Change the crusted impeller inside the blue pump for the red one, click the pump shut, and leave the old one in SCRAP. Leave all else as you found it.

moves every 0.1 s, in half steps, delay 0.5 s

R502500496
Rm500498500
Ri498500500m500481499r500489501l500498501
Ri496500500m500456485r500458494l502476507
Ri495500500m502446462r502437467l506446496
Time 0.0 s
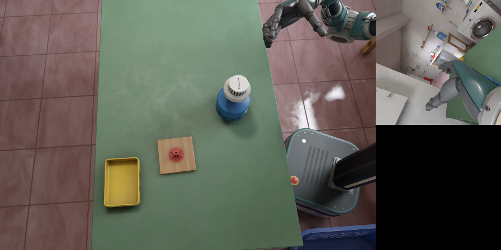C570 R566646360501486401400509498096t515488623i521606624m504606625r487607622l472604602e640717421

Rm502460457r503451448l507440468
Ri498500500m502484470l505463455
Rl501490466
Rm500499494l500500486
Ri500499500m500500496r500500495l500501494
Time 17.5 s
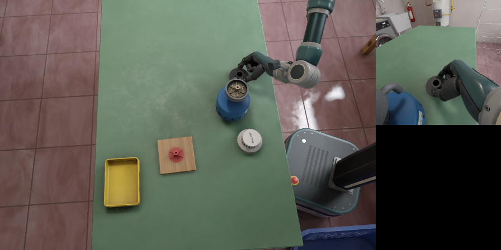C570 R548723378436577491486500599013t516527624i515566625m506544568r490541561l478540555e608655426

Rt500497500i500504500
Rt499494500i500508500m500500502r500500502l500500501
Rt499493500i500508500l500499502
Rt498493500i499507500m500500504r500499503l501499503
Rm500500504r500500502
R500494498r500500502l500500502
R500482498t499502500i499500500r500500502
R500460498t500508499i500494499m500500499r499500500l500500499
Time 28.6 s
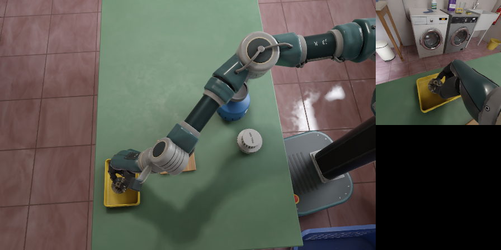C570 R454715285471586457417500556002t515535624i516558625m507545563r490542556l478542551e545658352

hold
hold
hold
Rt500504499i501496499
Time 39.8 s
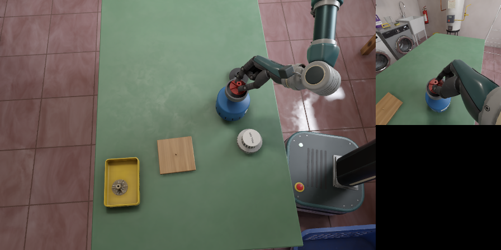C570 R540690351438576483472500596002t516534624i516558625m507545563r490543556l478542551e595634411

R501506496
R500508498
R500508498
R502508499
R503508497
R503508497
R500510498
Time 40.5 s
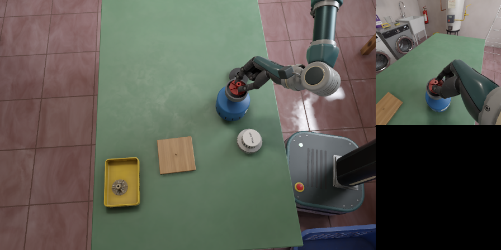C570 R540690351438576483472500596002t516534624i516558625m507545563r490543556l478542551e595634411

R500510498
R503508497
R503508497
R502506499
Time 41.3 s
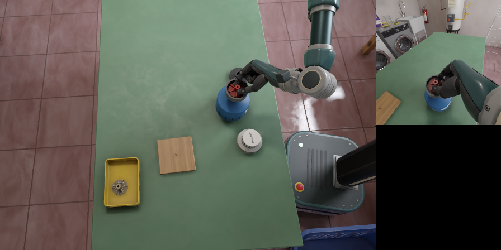C570 R540694351438576483473500596002t516534624i516558625m507545563r490543556l478542551e594637410

hold
Rt500508498i502491497
Rt500507498i502492497
Rt500503499i500496499
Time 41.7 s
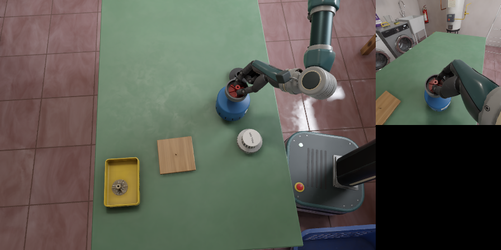C570 R540695351438576483472500596002t516534624i516558625m507545563r490543556l478542551e594637410

Rt500500499i499501500
Rt500499500i499501500
Rt500499500i500502500
Rt501498500i500502500
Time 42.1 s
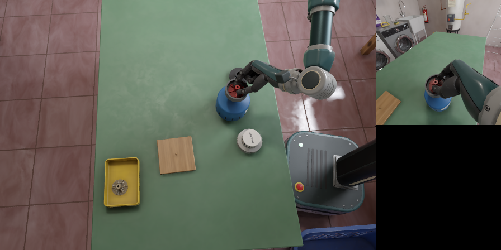C570 R540695351438576483472500596002t516534624i516558625m507545563r490543556l478542551e594637410

Rt500496500i499504500
Rt500496500i499506500m500499505r500498504l500498504
Rm500499504r500499503l500499503
Rm500499508r500498506l501498506
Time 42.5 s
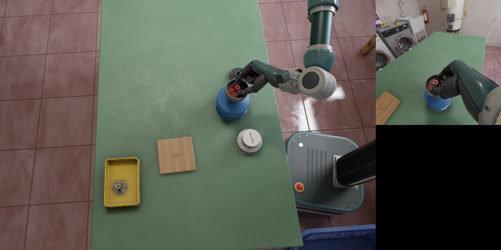C570 R540695351438576483472500596004t515533624i516559625m507545563r490543556l478542551e594637410

Rr500499504l501499504
R502490499m499501504r500500504l501499504
R502480499t499499500m499500502r500500502l500500502
R509470512500502500500t499493500i500506500m500500502r500500502l500500502
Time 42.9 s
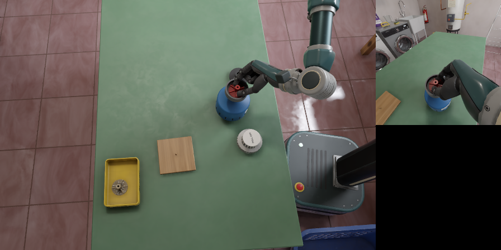C570 R540695351438576483472500596010t516529624i515563625m507544564r490542557l478541552e594637410

R519466531500504500500t499489500i500510500m500500502r500500502
R530474556500506500500i500509500r500500502
R540486575500506500500m500500501r500499501
R543508580500508500500t501498500
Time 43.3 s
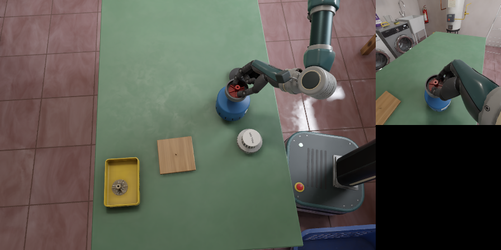C570 R540694351438576483472500596012t516528624i515566626m507543572r490541563l479539558e594637410

R541528573500508498500
R531556554500508498500
R520580536500508500500
R513590522500508500500
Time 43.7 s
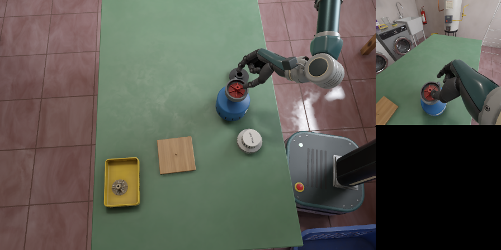C570 R544688358437576484475500597025t514519624i515575626m506543574r490541565l479539560e599633417

R511586515500508500500
R510568511
R506544508500504500500e496520499
R505520503
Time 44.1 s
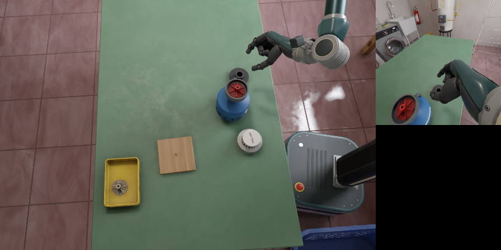C570 R552694374437577487480500598028t515517624i515577626m506543574r490540566l479539560e608637430

R502506499
hold
hold
hold
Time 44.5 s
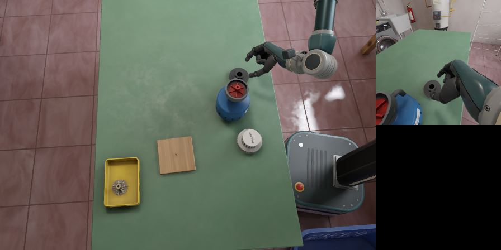C570 R554712378436577490485501599028t515517624i515577626m506543574r490540566l479539560e607648430

hold
hold
R489510495t500502500i500498500
R477520495t500507499i501493499m500500498r500500499l500500499
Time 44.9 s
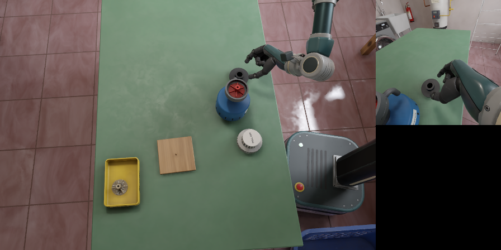C570 R554715379436577491486501599028t515517624i515577626m506543574r490540566l479539560e606648430

R473532494t500503500i500497500m500501500r500501500
R477536495i500498500m500500501r500500501l501500500
R486526497t500503500i500496500m500500501r500500501l500500501
R496510499i500495500
R500502498t500504500
Rt500501500
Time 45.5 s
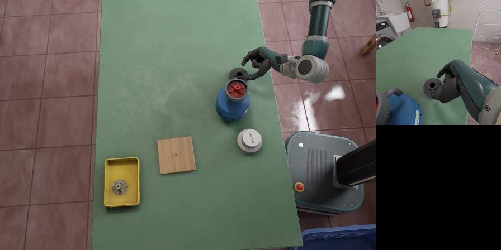C570 R551718378436577491486501599022t515521624i516572625m506543573r490540565l478539559e605650429

Rt500506499i500494499m500500498r500500498l501500498
Rm500500497r500500497
Rt500506499i500494498m500500497r500500497l501501497
Ri500495499m500500497r500500497l501500497
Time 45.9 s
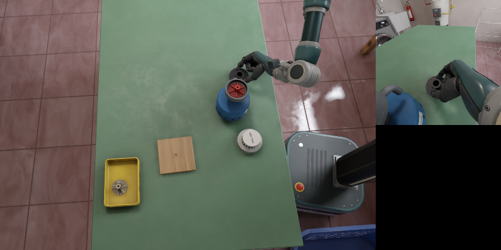C570 R548723378436577491486501599017t515524624i516569625m506543574r490540566l478539560e603653427

Rm500500497r500500497
Rm500500497r500500497l500500498
Rt500506499i501495499m500500497l500501498
Ri501494499m500500497r500501498
R502496499t500507499l500501498
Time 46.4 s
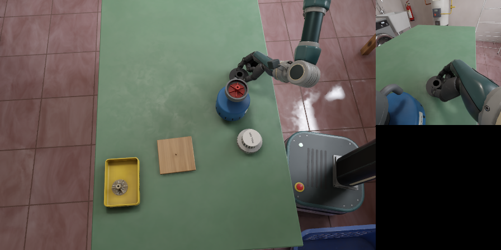C570 R548723378436577491486501599013t515526624i515566625m506543571r490540564l479539558e603653427

R502486499m500501498r500501498
R500472498
R501446496
R503422497i501493498r499501499l500501499
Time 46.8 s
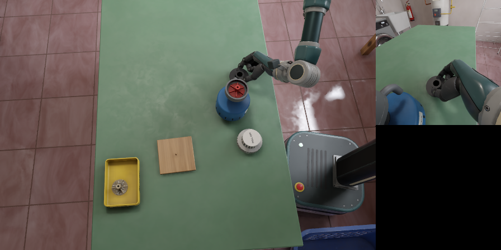C570 R548723378436577491486501599013t515527624i515566625m507544567r490540560l479540554e603653427

R502408499
R500402498
R498402491e517444506
R494404480502498499500e508444492
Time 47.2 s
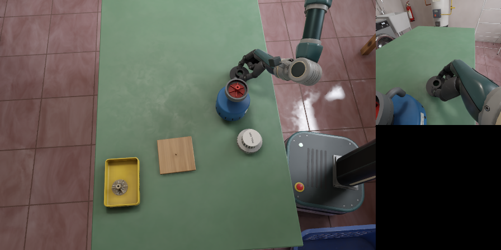C570 R548718378437577491486501599013t515527624i515566625m507545565r490541558l479541553e604651428

R488420456503494497500e491456475
R481440432501490494500e475466457
R474466416502488492500e462476442
R474486410504486493500t501508498m500500499
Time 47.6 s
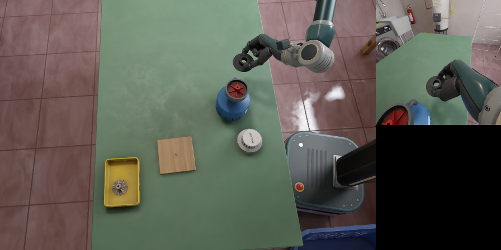C570 R548698378436577491486501599013t515527624i515565625m507545565r490542557l478542552e607641430

R478498419503488495500i501493498r500501499
R482504436501490496500m500500499l500500499
R491514461i501492498r500501499
R498524483500498500500
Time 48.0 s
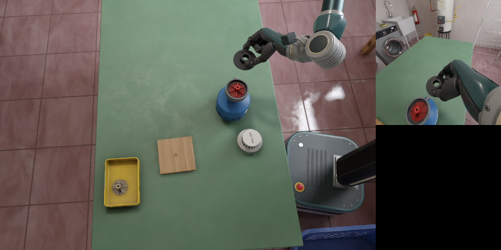C570 R544683367440579488481500598013t515527624i515565625m507545565r490542557l478542552e605631424

R501522496500498500500
R500512498
R502504499500500500500
hold
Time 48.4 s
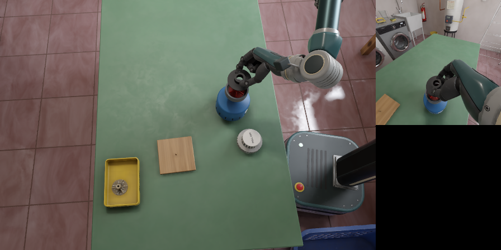C570 R539683351445582485473499596013t515527624i515566625m507545564r490543557l478542551e597629411

hold
hold
hold
R501502496500500502500
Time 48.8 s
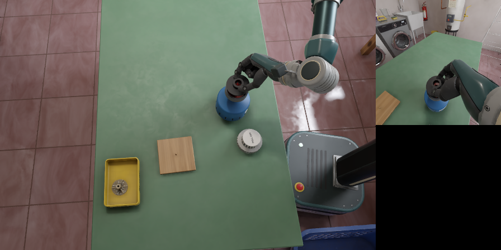C570 R539687351445582484472500596013t515527624i515566625m507545563r490543556l478542551e596632410

R503504495497500503500
R503508495497500503500
R502508499
R502508499
R502508499
R501508496
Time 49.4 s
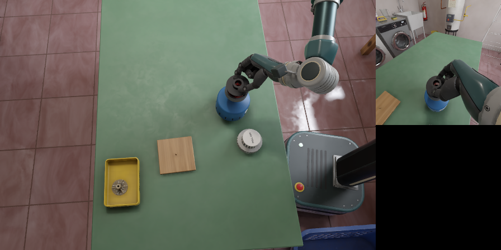C570 R539688350444581484472500596013t515527624i515566625m507545563r490543556l478542551e595632410

R497504495
R499504496500500502500
R503506497498500508500
R506506499496500509500
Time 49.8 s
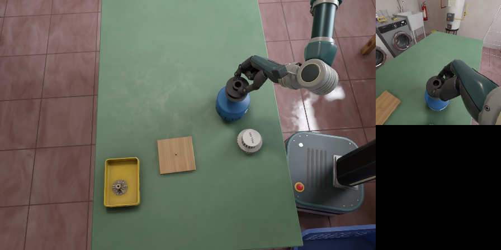C570 R539689350443581483473501596013t515527624i515566625m507545563r490543556l478542551e595633410

R506506499495500511500
R504506499498500510500
hold
hold
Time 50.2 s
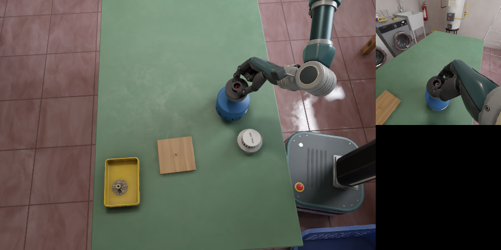C570 R539691350442580483472501596013t515527624i515566625m507545563r490543556l478542551e595634410

R502502499t500506499i501494499m500500499
Rt500502500i500498500m500500499
Rt500499500i500501500m500500501
Rt500499500i500502500m500500501
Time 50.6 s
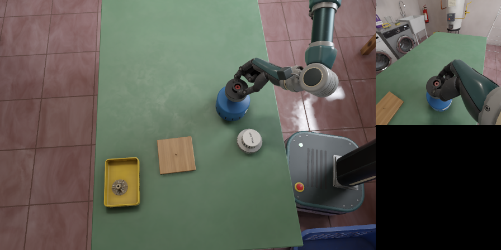C570 R540692350437575481472501596013t515527624i515566625m507545563r490543556l478542551e595636411

Rt500498500i500502500
Rt500498500i500503500
Rt499495500i499506500m500500501r500499501l500499501
Rt499494500i499508500m500499505r500498504
Rt499494500i499508501m500500506r500499504l501498505
Rt499495500i499507501m500500506r500499503l501499504
R500500498m500500505r500499506
R500490498t499500500m500499504l500500502
R503478495t500499500i500507500
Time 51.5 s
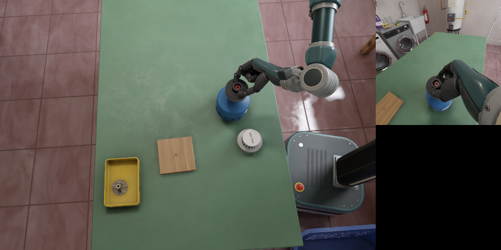C570 R540692350437575481472501596019t516523624i515569625m507544564r490542557l478541551e595636411

R515468481500498500500t500494500i500508499l500500502
R529466462500496500500t500488500i500511500r500500501e497472477
R543476438500494500500t500488500i500508500l501500502e493450451
R555490424502492499500e494434431
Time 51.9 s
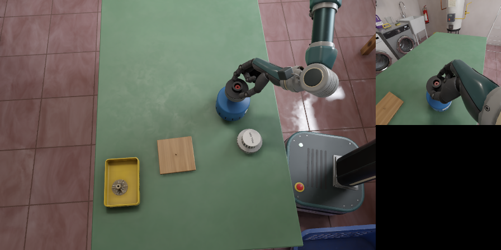C570 R540692350437575481472501596027t515517624i515575626m507544572r490540563l478540556e595636411

R557508423502490499500e489460425
R553528430502490499500
R541556448500490498500
R527578463500490498500
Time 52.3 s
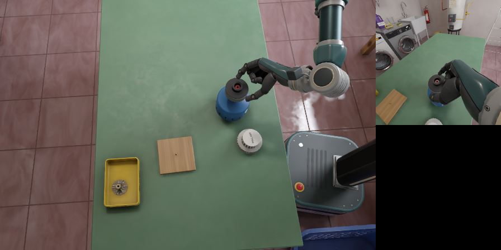C570 R544686345437575480470501596040t515509624i515587625m507543574r490540566l478540558e595632409

R520586474500492498500
R517580479500494500500
R511558486500494500500
R508536492
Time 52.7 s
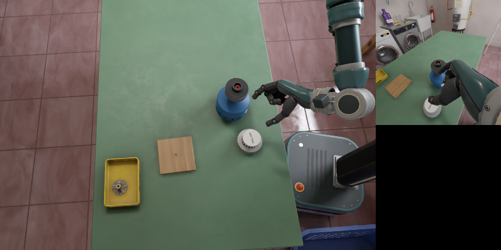C570 R555689329439576476464500593047t515504624i515589625m507543574r490540566l479540559e592624393

R505516495
hold
hold
hold
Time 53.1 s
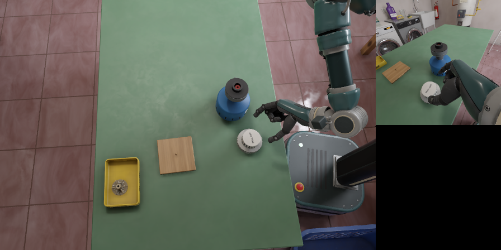C570 R559707324441576473458500591047t515504624i515589625m507543574r490540566l479540559e587634385

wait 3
R495506497t500503500i500498500
R487512493t501510500i501491500m500500499r500500498l500500499
R478524489t500504500i500497500m499500500r500500499l500500501
R471532485t500498500i500501500r500500501
R476532486i500504500m500500501r500500501
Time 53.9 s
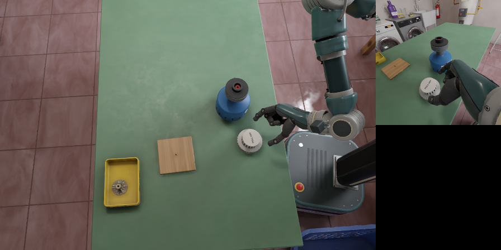C570 R559710323442577473458500591047t515504624i515589625m507543574r490540566l479540559e586637383

R488528491t500502500i500497500
R495518495
R499508498t500505500i500495500
Rt500504500i500496500
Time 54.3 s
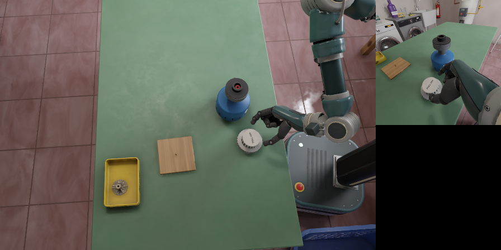C570 R556713322442577473458500591038t515511624i515583625m506543573r490540565l479540559e585639382

Rt500504500
Rt500501500i500497500
Rt501509499i501490499m500500498r500500498l500500498
Rt501516498i502483497m500500497r500500497
